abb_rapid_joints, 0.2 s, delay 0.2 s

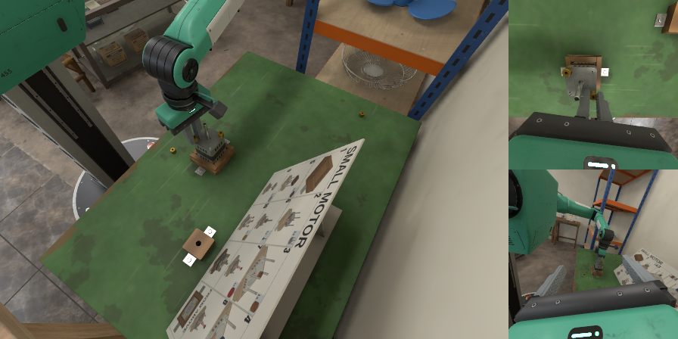R joints -27 48 43 132 -38 76 -83, 323 -309 328, 14 99 -7, 90 -10 42, 110. L joints 89 30 -104 116 -97 77 77, 464 72 103, -1 -1 -100, -17 -99 1, 13. Torso joints 645. Base. Camera 795 -177 617, -27 42 -87, 84 54 0
T_ROB_R: MoveAbsJ [-26.6,47.8,43.1,132.3,-37.7,75.7,-82.9], vmax, fine, tool0;
T_ROB_R: g_MoveTo 110.0;
T_ROB_L: MoveAbsJ [89.1,30.2,-103.9,116.4,-96.8,77.0,77.4], vmax, fine, tool0;
T_ROB_L: g_MoveTo 12.7;
Set_torso [644.8];
Set_base [0.0,0.0,0.0];

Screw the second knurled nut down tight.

T_ROB_R: MoveAbsJ [-26.6,47.9,43.2,132.4,-37.6,75.6,-82.7], vmax, fine, tool0;
T_ROB_L: MoveAbsJ [91.0,29.9,-106.3,116.7,-96.1,75.0,20.9], vmax, fine, tool0;
T_ROB_L: g_MoveTo 0.1;
Set_base [-0.2,0.0,0.0];
